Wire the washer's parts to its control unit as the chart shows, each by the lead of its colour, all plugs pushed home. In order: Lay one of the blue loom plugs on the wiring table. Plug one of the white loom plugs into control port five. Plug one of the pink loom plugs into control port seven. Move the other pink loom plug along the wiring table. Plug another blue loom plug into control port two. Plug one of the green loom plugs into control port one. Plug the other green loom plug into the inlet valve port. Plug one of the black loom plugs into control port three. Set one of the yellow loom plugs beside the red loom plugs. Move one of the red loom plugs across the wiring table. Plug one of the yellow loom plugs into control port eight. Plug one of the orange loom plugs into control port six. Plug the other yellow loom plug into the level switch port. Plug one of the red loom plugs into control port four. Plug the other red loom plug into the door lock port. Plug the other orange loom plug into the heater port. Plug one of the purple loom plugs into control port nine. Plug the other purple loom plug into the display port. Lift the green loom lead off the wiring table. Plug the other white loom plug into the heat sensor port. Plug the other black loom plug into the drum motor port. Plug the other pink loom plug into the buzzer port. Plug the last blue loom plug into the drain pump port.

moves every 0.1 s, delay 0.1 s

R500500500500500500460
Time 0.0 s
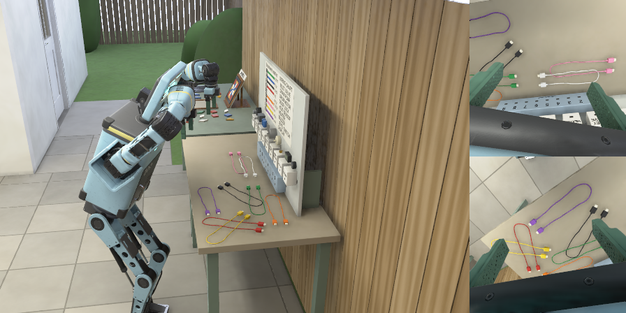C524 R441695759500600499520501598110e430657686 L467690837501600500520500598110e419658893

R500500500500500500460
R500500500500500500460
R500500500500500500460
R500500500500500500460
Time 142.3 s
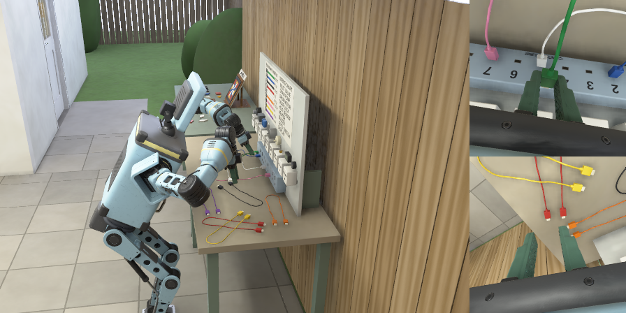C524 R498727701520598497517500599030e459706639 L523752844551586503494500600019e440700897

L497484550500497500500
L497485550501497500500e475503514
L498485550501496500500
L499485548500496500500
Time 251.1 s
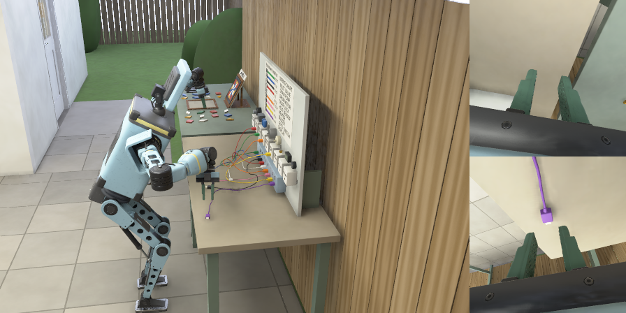C524 R464769732499587450600500498030e417722699 L450726962521598503486500599029e379713985

hold
R500500500
hold
R502506495
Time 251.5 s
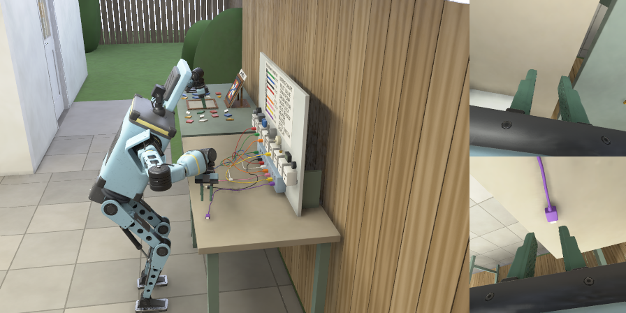C524 R463769732499587450600500497030e417722699 L450726962521598503486500599029e379713985

R503515489500501500500
R503524484
R503529482500501500500
R502527485
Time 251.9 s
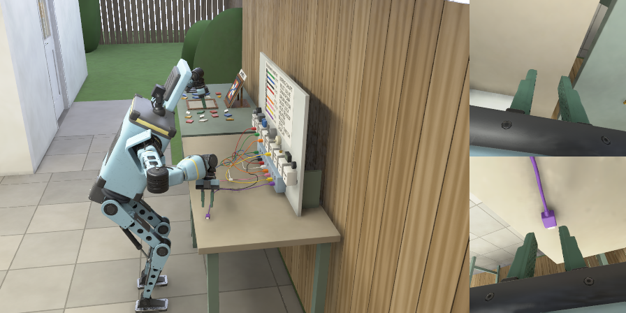C524 R465778725497587450600500496030e413725697 L450726962521598503486500599029e379713985

R501521492
R500513497
hold
hold
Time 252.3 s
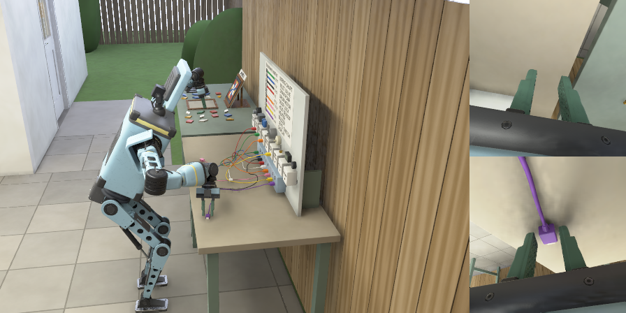C524 R465784723498587450600500495030e412726697 L450726962521598503486500599029e379713985

R500499500500500500470
hold
hold
hold
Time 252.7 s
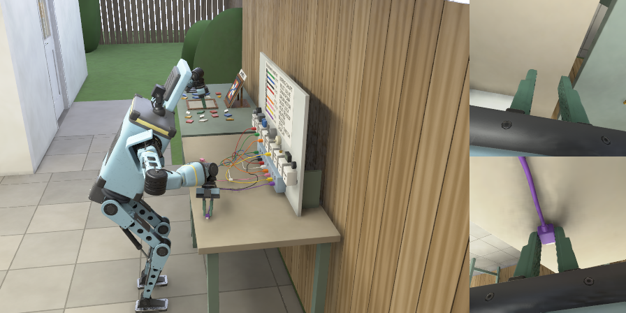C524 R465784723498587450600500495019e412726697 L450726962521598503486500599029e379713985

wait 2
R500489500500499500500
R501477501500496500500
R509467505500488500500
R519462510499480500500
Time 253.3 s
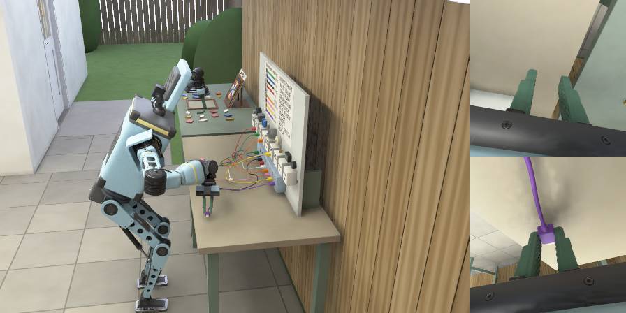C524 R465778724500587450600500500019e411725697 L450726962521598503486500599029e379713985

R530465517499474500500
R540470522500470500500
R546476525500469500500e523482509 Le500500499
R548479526500469500500
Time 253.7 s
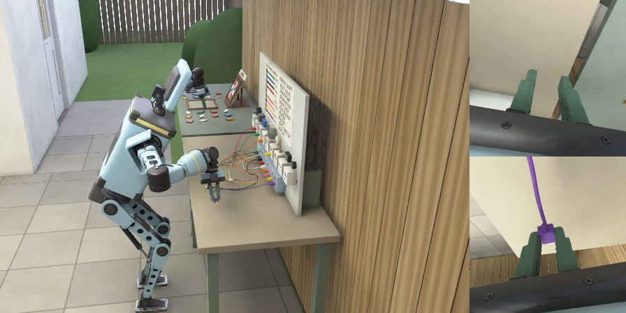C524 R480763731520587454592500540019e419719700 L450726962521598503486500599029e379713985

R548480526500469500500
R547482527500469500500
R547482528500470499500
R547481529501470499500e519484513
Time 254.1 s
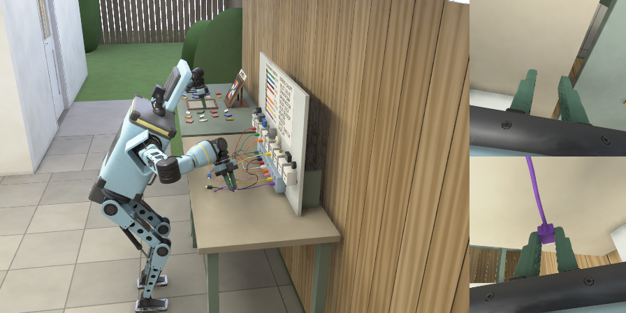C524 R501755742537587467564501577019e429712705 L450726962521598503486500599029e379713985

R548481529501469500500
R547481528500469500500
R545484528500470499500
R544485527500472499500
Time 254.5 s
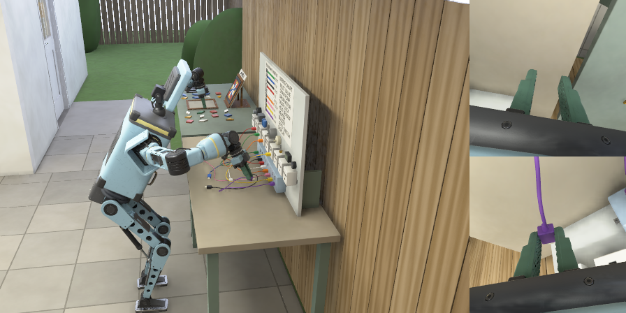C524 R521747755548587488523501597019e439707712 L450726962521598503486500599029e379713985

R541489523500476500500
R538493520500480500500
R530500514501487499500e517497517
R520505507501493499500 Le502504501
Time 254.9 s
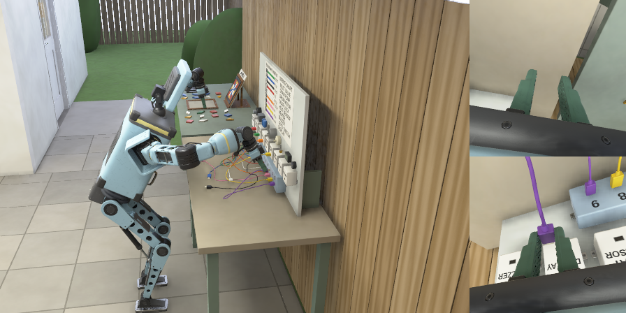C524 R538742764549587505490501599019e449704721 L450726962521598503486500599029e379713985

R509504502
R503502500
hold
hold
